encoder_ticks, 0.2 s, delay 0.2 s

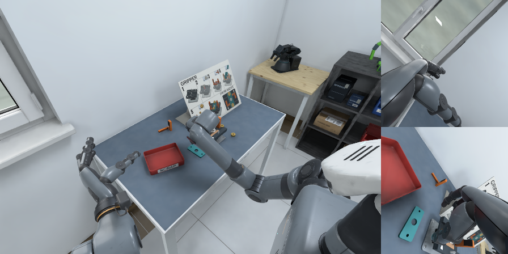R joints 25 14 1 111 -16 -102 7, 569 -363 917, -5 -36 -93, 96 -29 6, 42, tips 17 5 124, 27 85 125, 6 43 75, -13 40 67. L joints 29 25 7 125 -135 56 -97, 556 69 1204, 39 -92 -1, -91 -39 -14, 96, tips 17 13 122, 29 -106 123, 6 -107 125, -18 -107 121. Torso joints 554. Camera 198 255 1582, 42 -63 -65, -84 -55 0
2329,2210,2055,3311,1861,892,2129,42,17,5,124,27,85,125,6,43,75,-13,40,67,2381,2337,2131,3468,513,2684,944,96,17,13,122,29,-106,123,6,-107,125,-18,-107,121,554

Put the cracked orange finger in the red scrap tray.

2369,2225,2182,3318,1904,860,2138,24,17,16,124,26,73,125,6,43,75,-13,40,66,2381,2338,2131,3468,514,2684,944,96,17,13,122,29,-106,124,6,-107,125,-18,-107,121,554
